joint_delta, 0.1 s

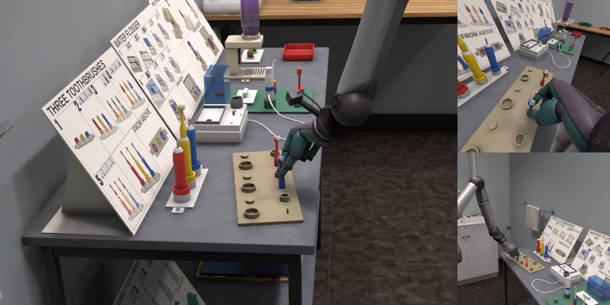R joints -3 46 0 116 81 -40 19, 534 -99 54, 50 -2 -87, -5 -100 0, 0, tips 15 38 124, 16 57 125, 7 44 69, -10 40 61, -21 40 56. Torso joints 700. Base. Camera 817 1308 718, -11 -91 -40, -99 14 -5

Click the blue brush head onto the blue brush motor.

R503470501507525503464500t501514495i502487495m500500497r500500497l500500498 B500500500
